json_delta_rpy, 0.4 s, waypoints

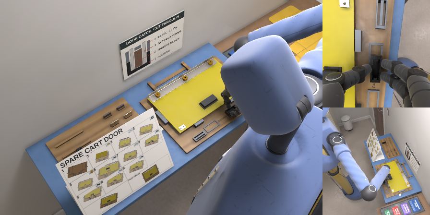R 350 -562 44, -3 1 -100, -97 25 3, 19, tips 0 -22 176, 15 19 178, -15 19 177. Base. Camera 17 407 1402, 36 -46 -81, -79 -62 1

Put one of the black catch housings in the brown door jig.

{"arm": {"position": {"x": -2.3, "y": -19.1, "z": -11.0}, "rotation": {"roll": 4.2, "pitch": 5.6, "yaw": 0.2}, "grip": 0.03, "thumb": {"thumb_x": 0.0, "thumb_y": 13.0, "thumb_z": -4.4}, "index": {"index_x": 0.0, "index_y": -10.3, "index_z": -3.4}, "middle": {"middle_x": 0.0, "middle_y": -9.3, "middle_z": -3.2}}}
